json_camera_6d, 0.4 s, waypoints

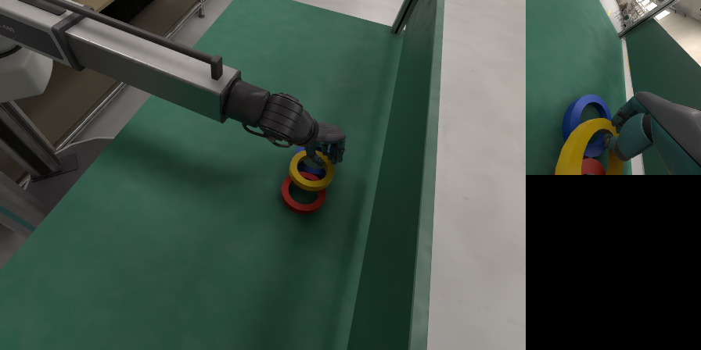R 149 -40 722, 23 69 68, 71 -60 37, 9, tips 15 37 122, 20 62 123, 4 61 123, -13 56 119, -28 58 108. Camera 622, 7 -53 -84
{"arm": {"position": [0.149, -0.040, 0.722], "rotation": [-0.664, -0.400, 0.632, 0.710, -0.601, 0.366], "gripper": 0.009, "thumb": [0.015, 0.037, 0.122], "index": [0.020, 0.062, 0.123], "middle": [0.004, 0.061, 0.123], "ring": [-0.013, 0.056, 0.119], "little": [-0.028, 0.058, 0.108]}}

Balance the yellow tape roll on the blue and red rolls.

{"arm": {"position": [0.148, -0.038, 0.727], "rotation": [-0.664, -0.400, 0.632, 0.710, -0.601, 0.367], "gripper": 0.000, "thumb": [0.015, 0.036, 0.122], "index": [0.020, 0.063, 0.123], "middle": [0.004, 0.062, 0.123], "ring": [-0.013, 0.056, 0.119], "little": [-0.028, 0.058, 0.108]}}
